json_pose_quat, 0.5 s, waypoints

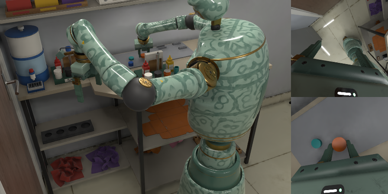R 583 -438 44, 15 -31 -94, -87 -49 3, 43. L 413 410 324, 0 0 -100, 0 -100 0, 110. Base. Camera -135 1150 889, 34 -76 -56, -92 -39 -3
{"right": {"position": [0.583, -0.438, 0.044], "rotation": [0.099, 0.850, -0.497, 0.144], "gripper": 0.043}, "left": {"position": [0.413, 0.410, 0.324], "rotation": [0.000, -1.000, -0.001, 0.001], "gripper": 0.110}, "base": [0.000, 0.000, 0.000]}

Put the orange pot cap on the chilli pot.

{"right": {"position": [0.480, -0.337, 0.167], "rotation": [0.117, 0.786, -0.592, 0.135], "gripper": 0.033}}
